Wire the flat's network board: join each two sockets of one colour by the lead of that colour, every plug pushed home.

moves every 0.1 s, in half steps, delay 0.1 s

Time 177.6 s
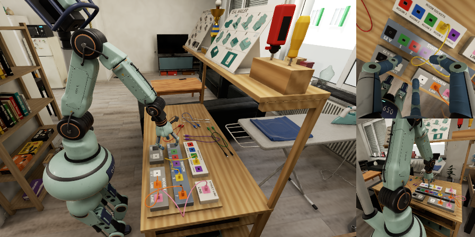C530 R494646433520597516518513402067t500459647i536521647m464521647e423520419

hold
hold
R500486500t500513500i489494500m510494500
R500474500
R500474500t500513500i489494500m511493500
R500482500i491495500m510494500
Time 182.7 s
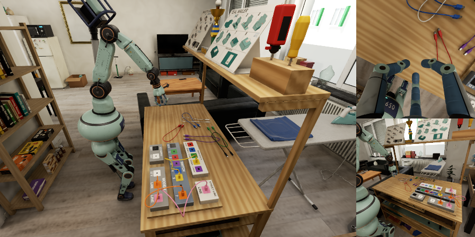C530 R475641553520597516517513402029t500477647i519511647m481511647e400518540

B500518500
B500516500
B500513500
B500510500
B500508500
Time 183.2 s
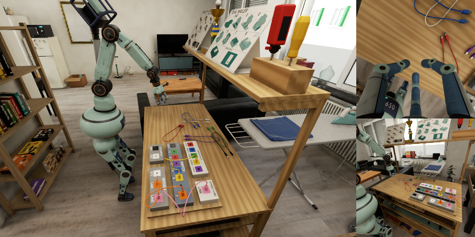C530 R474641561520597516517513402029t500477647i519511647m481511647e399518548

B500506500
hold
hold
hold
hold
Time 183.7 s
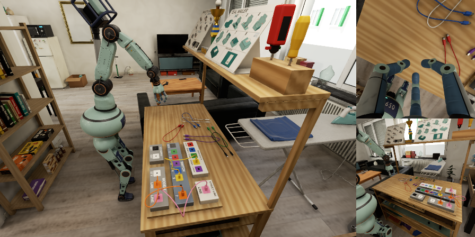C530 R473641563520597516517513402029t500477647i519511647m481511647e399518549

hold
hold
hold
hold
R506496501497488497500
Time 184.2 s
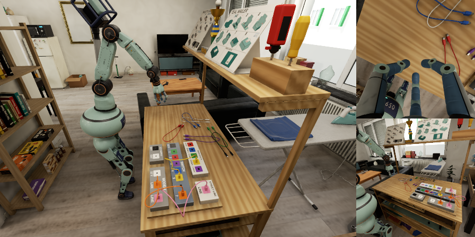C530 R473641563520597516517513402029t500477647i519511647m481511647e399518549

R514494499493476496500
R522494499488466494500
R529494499486456493500
R533496499484448491500
R534498498482442492500
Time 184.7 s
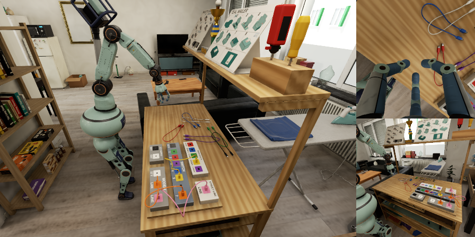C530 R480640563521597513551501414029t500477647i519511647m481511647e402519550

R533498499480442494500
R531500499480442494500
R529500499480440494500
R529500499480440494500
R527502500479442497500
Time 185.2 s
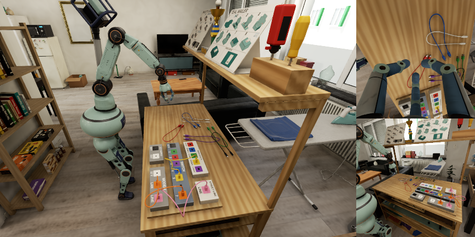C530 R488640562520598506588484455029t500477647i519511647m481511647e408522552

R524502498479442499500
R524502498479442499500
R524502498479442499500
R523504501478442501500
R523504501478442501500
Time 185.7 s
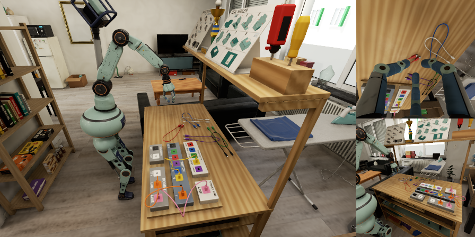C530 R495640562520598496597481518029t500477647i519511647m481511647e413525554

R524504498478440501500
R522504497478442503500
R522504499477442505500
R520506499477442505500
R520506499477444505500
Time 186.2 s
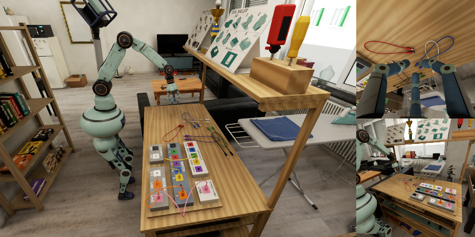C530 R501642561520597488576492565029t500477647i519511647m481511647e418529556

R520506499477444505500
R520506499477444507500
R520506499476442510500
R520506499474442510500
R520506499474444510500
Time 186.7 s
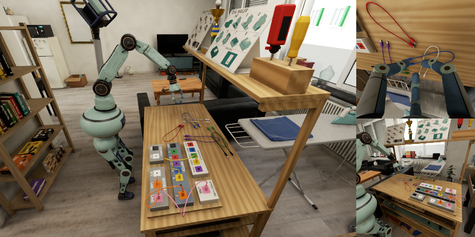C530 R507643561523594476525518595029t500477647i519511647m481511647e423532559

R520508499474446512500
R520510499474446512500
R520510499475446514500
R518510498473446515500
R518508498473446515500
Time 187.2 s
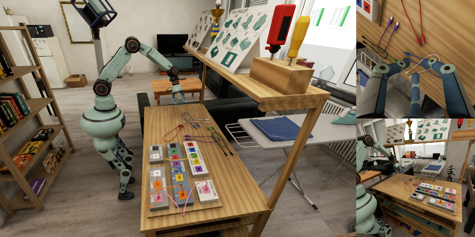C530 R512646560525591466478540589029t500477647i519511647m481511647e427537563

R518510500473446517500
R520510499472448519500
R520512497470448519500
R518512498470448519500
R518514500470450519500
